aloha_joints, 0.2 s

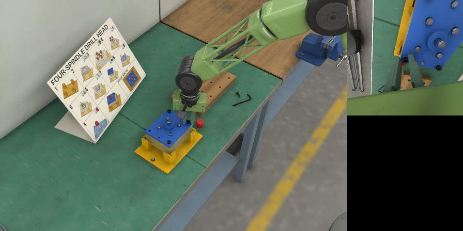R joints -11 46 92 0 42 -97, 916 167 110, 0 0 -100, 95 31 0, 18. Torso joints 657. Base. Camera 586 1025 1202, 27 -60 -75, -91 -42 0
[-0.193, 0.805, 1.603, -0.001, 0.732, -1.695, 0.18, 0.657, 0.000, 0.000, 0.000]

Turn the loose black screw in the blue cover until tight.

[-0.192, 0.805, 1.603, 0.000, 0.732, -2.036, 0.18, 0.657, 0.000, 0.000, 0.000]
